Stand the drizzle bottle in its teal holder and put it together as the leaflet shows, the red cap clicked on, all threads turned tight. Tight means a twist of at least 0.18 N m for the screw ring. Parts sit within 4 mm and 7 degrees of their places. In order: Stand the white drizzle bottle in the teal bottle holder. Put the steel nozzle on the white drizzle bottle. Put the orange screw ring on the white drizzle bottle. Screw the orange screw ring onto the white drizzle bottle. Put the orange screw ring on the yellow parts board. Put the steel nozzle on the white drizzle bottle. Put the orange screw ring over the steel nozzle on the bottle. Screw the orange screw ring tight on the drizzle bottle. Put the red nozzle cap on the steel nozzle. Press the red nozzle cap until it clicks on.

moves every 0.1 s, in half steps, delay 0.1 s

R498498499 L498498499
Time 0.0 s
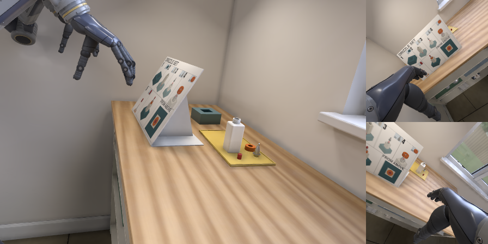C517 R455525404500600500598500521096t515488623i521606624m504606625r487607622l472604602e380529377 L405520498500600500402500478096t515512623i521394624m504394625r487393622l472396602e332509540

R498494499 L498494499
R498482499e500484500 L498482499e502484501
R498468499e498468499 L498468499e500468500
R496456499e502458501 L497456497e503458499
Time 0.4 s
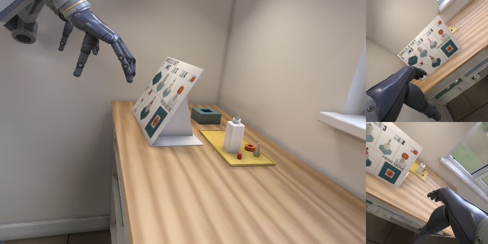C517 R456522404500600500598500521096t515488623i521606624m504606625r487607622l472604602e381527377 L405517498500600500402500478096t515512623i521394624m504394625r487393622l472396602e332508540

R497450497e506456500 L497450497e506456500
R499450497e506456500 L498450499e506456500
R498460499e502458501 L498458499e502458501
R498462499e500460500 L498460499e500460500
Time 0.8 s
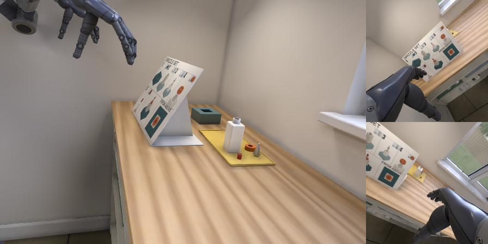C517 R456512404500600500598500521096t515488623i521606624m504606625r487607622l472604602e381517377 L405507498500600500402500479096t515512623i521394624m504394625r487393622l472396602e333498540

R498460499e500460500 L498460499e500460500
R496458499e500460500 L496460499e500460500
R496458499e500460500 L496460499e501460498
R498466499e496462500 L497466497e497464497
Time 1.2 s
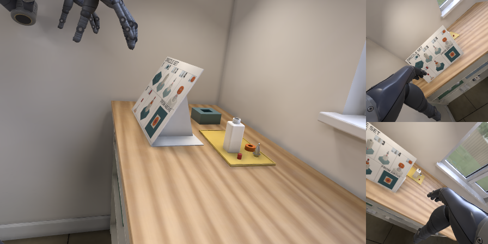C517 R455503404500600500598500521096t515488623i521606624m504606625r487607622l472604602e381508377 L405498498500600500402500478096t515512623i521394624m504394625r487393622l472396602e333489541

R499480497e494472500 L499480497e494474498
hold
L498498499
R498498499
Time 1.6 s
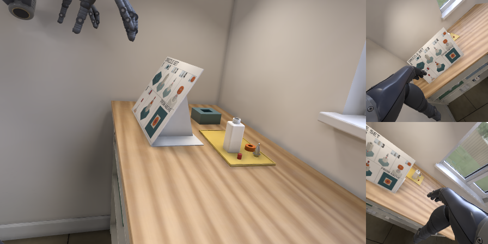C517 R455499404500600500598500521096t515488623i521606624m504606625r487607622l472604602e380503377 L405495498500600500402500479096t515512623i521394624m504394625r487393622l472396602e332483540

hold
hold
E494501
E474506
E443514
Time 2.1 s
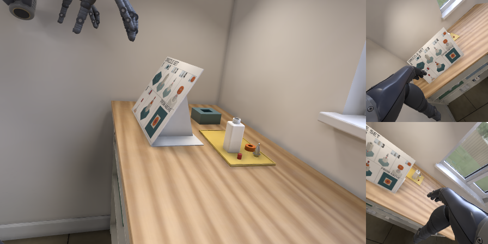C517 R455499404500600500598500521096t515488623i521606624m504606625r487607622l472604602e380503377 L405495498500600500402500479096t515512623i521394624m504394625r487393622l472396602e332484540

E410523
E383530
E366533
E363534
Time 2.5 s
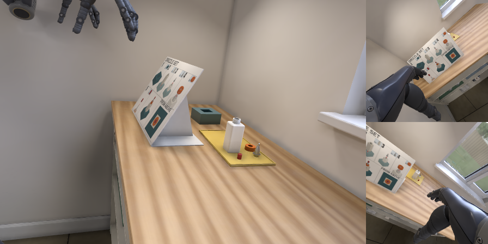C517 R456499404500600500598500521096t515488623i521606624m504606625r487607622l472604602e380503377 L405494498500600500402500479096t515512623i521394624m504394625r487393622l472396602e332483540

E373531
E396526
E430518
hold
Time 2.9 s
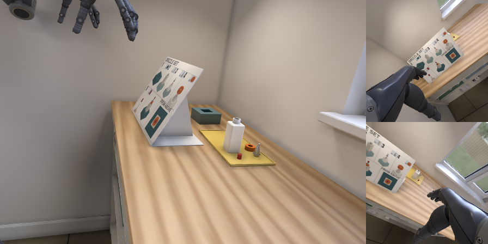C517 R455499404500600500598500521096t515488623i521606624m504606625r487607622l472604602e380503377 L405494498500600500402500479096t515512623i521394624m504394625r487393622l472396602e332483540

hold
hold
hold
hold
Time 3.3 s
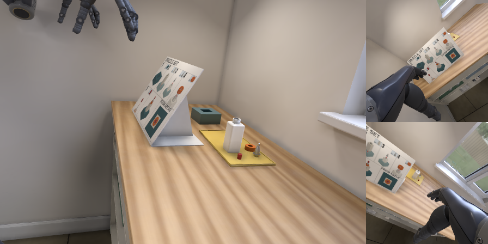C517 R456499404500600500598500521096t515488623i521606624m504606625r487607622l472604602e380503377 L405494498500600500402500479096t515512623i521394624m504394625r487393622l472396602e332483540

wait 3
Ri501500500r500492501l500499501
Ri502500500m501500500r500462496l502480507
Rm502500500r502438471l505448498
Rm502500500r503449450l507439471
Ri501500500r503476452l505461452
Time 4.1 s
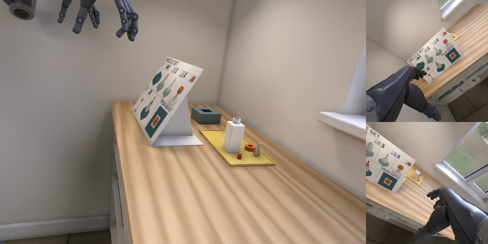C517 R456499404500600500598500521096t515488623i523605624m505606625r487564614l474577609e380503377 L405494498500600500402500479096t515512623i521394624m504394625r487393622l472396602e332483540

Rl502488465
Rr500500492l500501484
Rl501500497
R493504488t500508501i500489501m500492500r500500499l500501497 L489508498500494500500
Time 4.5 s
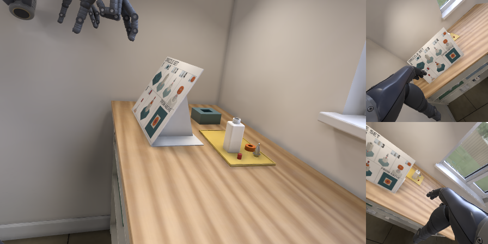C517 R455499404500600500598500521096t515488623i524605624m506606625r490540567l479539562e380503377 L405494498500600500402500479096t515512623i521394624m504394625r487393622l472396602e332483540

R489512468t500512501i500485501m500488500 L474524495500482500500
R483518448500498500500t500513501i500487500m500488500 L460538490500474500500
R477524432499494498500t500505500i500496500m500495500 L452544486500468500500
R474528422498488497500t500505500i500499500m500495500 L452544486500466500500
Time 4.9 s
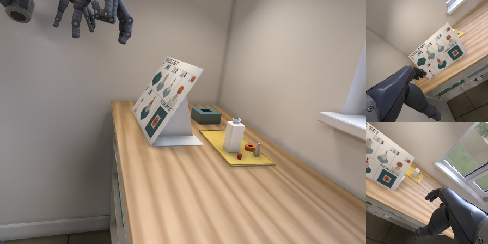C517 R454502398500600500598500522078t515499624i524591625m506595625r490540566l478539560e377505375 L401500497500600500406500467096t515512623i521394624m504394625r487393622l472396602e329488538

R472532413496482498500i500498500m500498500 L453544488500466500500
R471534409495480496500t500510501i500494500m500496500r500501498l501500498 L459540489501470502500e486524481
R471536409495480496500t500503500i500499500m500499500r500501500l501500500 L467532492501476502500
R471536409495480496500t500499500i500502500m500499500r500500501 L479520496500486500500
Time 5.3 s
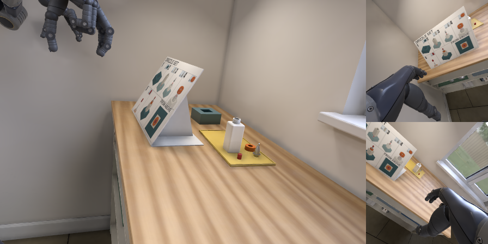C517 R448509379502600497594499534068t515506625i524587625m506591625r490540565l479539559e367510369 L391509494500600499417500444096t515512623i521394624m504394625r487393622l472396602e324495533

R470536410493478498500l500500501 L490508497
R470534410493478498500 L496500501
R471536409495478496500
R470536407494478495500
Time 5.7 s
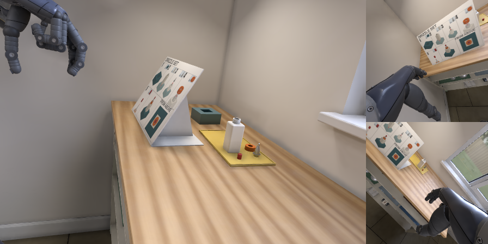C517 R442517359505600494587498549069t515505625i524589625m506590625r490540566l479539560e360512366 L388512494500600499421500439096t515512623i521394624m504394625r487393622l472396602e322497531

R469536408492480496500
R469534408493480498500
R471534409495478496500
R472532413495478496500
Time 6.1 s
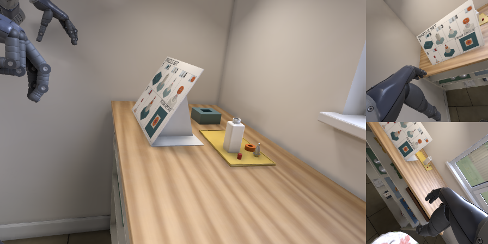C517 R435526336510599490577498564070t515505625i524589625m506590625r490540566l479539560e358512359 L388512494500600499420500439096t515512623i521394624m504394625r487393622l472396602e322497531

R474530419495482496500
R477526430495484496500
R478522441496488498500
R485514461497492500500
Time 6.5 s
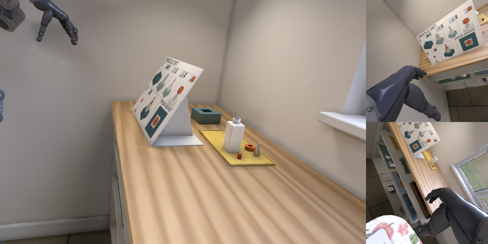C517 R430532320514598489568498573070t515505625i524589625m506590625r490540566l479539560e359510354 L388512494500600499420500440096t515512623i521394624m504394625r487393622l472396602e322497531

R492504483
hold
hold
hold
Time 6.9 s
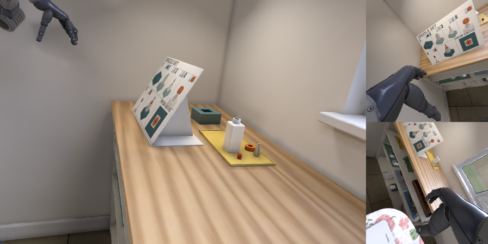C517 R429534315515598489566499575070t515505625i524589625m506590625r490540566l479539560e359509351 L388512494500600500420500440096t515512623i521394624m504394625r487393622l472396602e322497531

hold
R497498502 L496500501
L494500502
R497498502
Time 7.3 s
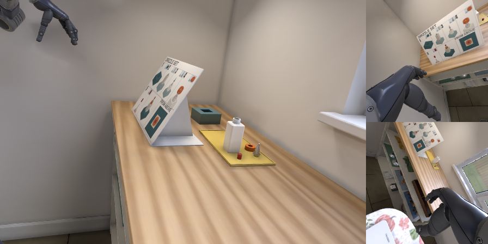C517 R429534315515598488566499575070t515505625i524589625m506590625r490540566l479539560e359509351 L388512494500600500420500439096t515512623i521394624m504394625r487393622l472396602e322497532

hold
hold
hold
B501499502
B505496509
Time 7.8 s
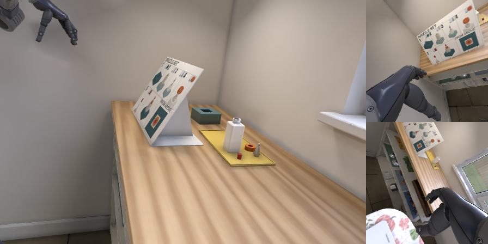C517 R428534315515598488566499575070t515505625i524589625m506590625r490540566l479539560e359509352 L388512494500600500420500440096t515512623i521394624m504394625r487393622l472396602e322497532

B510492520
L502500499 B516487531
B521483540
B526480548
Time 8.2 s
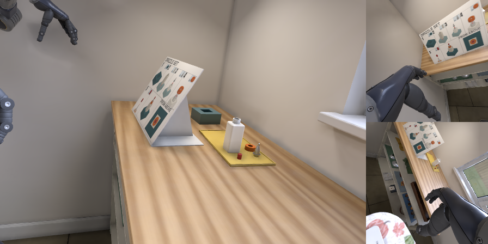C517 R438534320516598489561499579070t515505625i524589625m506590625r490540566l479539560e368509352 L388512497500600499424500435096t515512623i521394624m504394625r487393622l472396602e320497530

B530477556
B533474563
B536473568
B539472573
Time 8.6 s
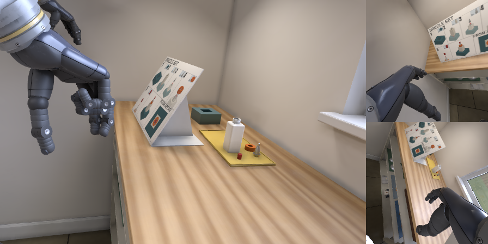C517 R475534341517598493545499589070t515505625i524589625m506590625r490540566l479539560e403509360 L390512504500600500438500421096t515512623i521394624m504394625r487393622l472396602e317497523

B541470576
B542469578
B542469578
B541470576
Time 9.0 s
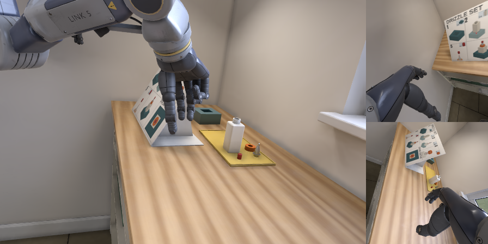C517 R506534371518598496525499597070t515505625i524589625m506590625r490540566l479539560e428509372 L391512513500600500456500410096t515512623i521394624m504394625r487393622l472396602e315497517

B539471574
B537472570
B534474565
B531477558
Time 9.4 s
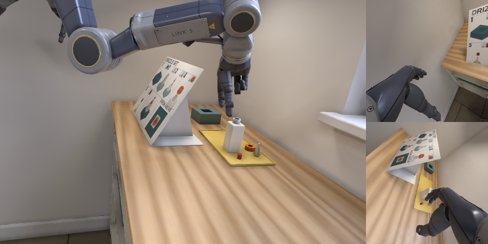C517 R534534411518598500502499600070t515505625i524589625m506590625r490540566l479539560e457509394 L389512522500600500477500403096t515512623i521394624m504394625r487393622l472396602e313497509

B527480551
B522482543
R494496497500500498500 B517486534
B512490523
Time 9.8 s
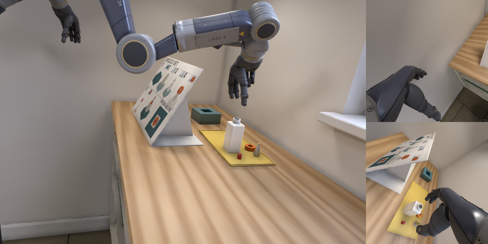C517 R548534442518598503486499599070t515505625i524589625m506590625r490540566l479539560e474509413 L386512529500600500493500400096t515512623i521394624m504394625r487393622l472396602e314497503

B507494513
hold
hold
hold
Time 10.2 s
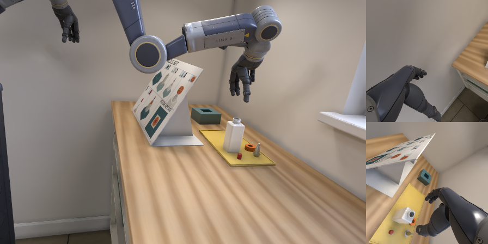C517 R550534451518598504482499598070t515505625i524589625m506590625r490540566l479539560e479509419 L385512530500600500498500400096t515512623i521394624m504394625r487393622l472396602e314497501

hold
hold
hold
hold
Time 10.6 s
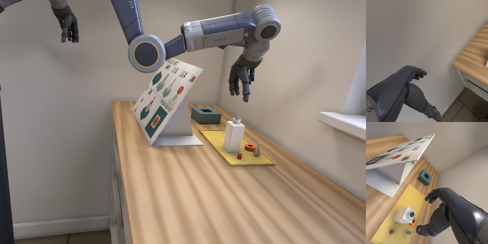C517 R550534451519598504482499598070t515505625i524589625m506590625r490540566l479539560e479509419 L385512530500600500498500400096t515512623i521394624m504394625r487393622l472396602e314497501

hold
hold
R498512506500498500500
R500526515501494498500
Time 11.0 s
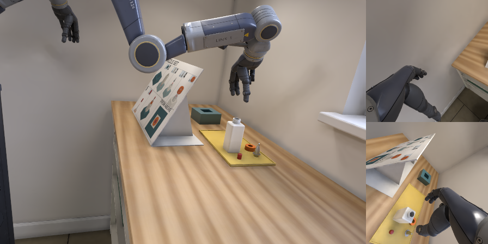C517 R550534451519598504482499598070t515505625i524589625m506590625r490540566l479539560e479509419 L385512530500600500498500400096t515512623i521394624m504394625r487393622l472396602e314497501

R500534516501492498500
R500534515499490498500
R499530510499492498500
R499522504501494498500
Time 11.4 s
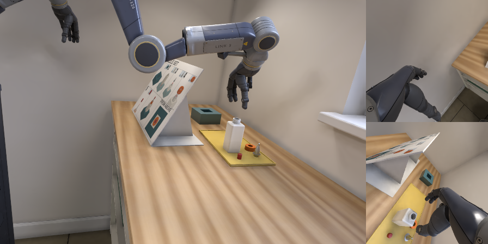C517 R551541454519598505476500597070t515505625i524589625m506590625r490540566l479539560e478509420 L385512530500600500498500400096t515512623i521394624m504394625r487393622l472396602e314497501

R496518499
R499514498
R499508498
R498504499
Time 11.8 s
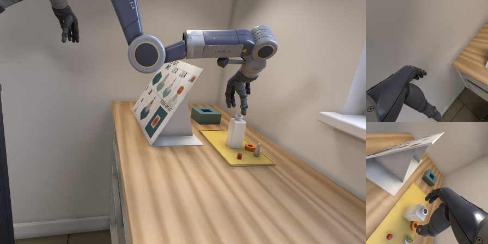C517 R551546455520598506473500596070t515505625i524589625m506590625r490540566l479539560e478509420 L385512530500600500498500400096t515512623i521394624m504394625r487393622l472396602e314497501

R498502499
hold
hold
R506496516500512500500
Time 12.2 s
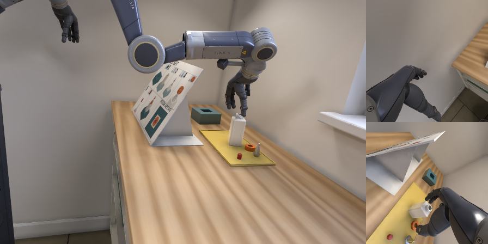C517 R551547455520598506473500596070t515505625i524589625m506590625r490540566l479539560e478510420 L385512530500600500498500400096t515512623i521394624m504394625r487393622l472396602e314497501

R514496533500522500500
R517496539500528500500
R517496539501532498500
R516496535501530498500
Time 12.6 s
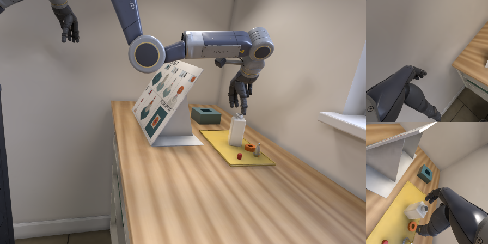C517 R554546461520598503487500599070t515505625i524589625m506590625r490540566l479539560e477510422 L385512530500600500498500400096t515512623i521394624m504394625r487393622l472396602e314497501

R513496528500524500500
R506500516
R501506504501504498500
hold
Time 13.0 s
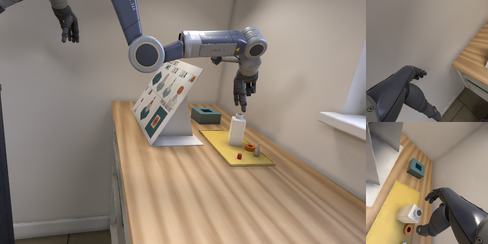C517 R557546467520598499505500600070t515505625i524589625m506590625r490540566l479539560e476510424 L385512530500600500498500400096t515512623i521394624m504394625r487393622l472396602e314497501

hold
hold
R498518499500502500500t500501500i500499500m500499500
R498540501500504500500t500506500i500496500m500497500r500500499l500500499
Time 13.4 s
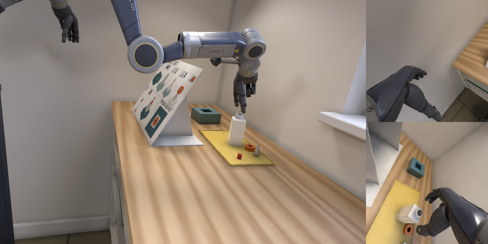C517 R557547467521598499505500600070t515505625i524589625m506590625r490540566l479539560e476510424 L385512530500600500498500400096t515512623i521394624m504394625r487393622l472396602e314497501

R498552501500504500500t500501500i500499500m500499500r499500500l500500499
R498554499t500507500i500496500m500496500r500500499l500500499
R499546498t500499500i500499500m500498500r500500501l500500501
R499532498l500500501
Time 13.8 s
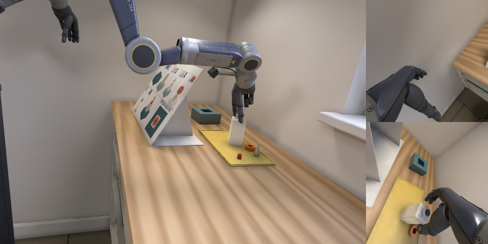C517 R557558468521598498508500600063t515509625i524587625m506588625r490540566l479539559e474511424 L385512530500600500498500400096t515512623i521394624m504394625r487393622l472396602e314497501

R499514498i500501500
hold
hold
Rt500503500i500496500m500496500
Rt500504500i500495500m500495500
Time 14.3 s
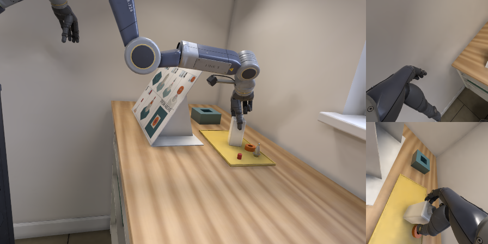C517 R557562468521598498508500600063t515507625i524586625m506586625r490540567l478539560e474511424 L385512530500600500498500400096t515512623i521394624m504394625r487393622l472396602e314497501

Ri500495500m500495500
R498500499t500504500i500495500m500495500
Rt500504500i500495500m500495500
Rt500504500i500495500m500495500
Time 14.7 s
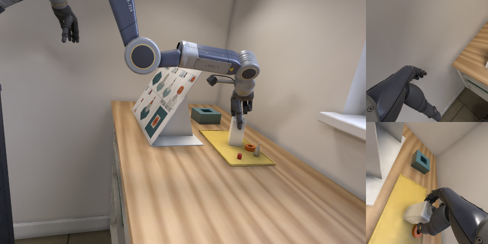C517 R557562468521598498508500600053t515511625i524580625m506580625r490540567l478539560e474511424 L385512530500600500498500400096t515512623i521394624m504394625r487393622l472396602e314497501

Rt500504500i500495500m500495500
Rt500504500i500495500m500495500
Rt500500499i500495500m500495500
Rt500503500i500499500m500499500r500500499
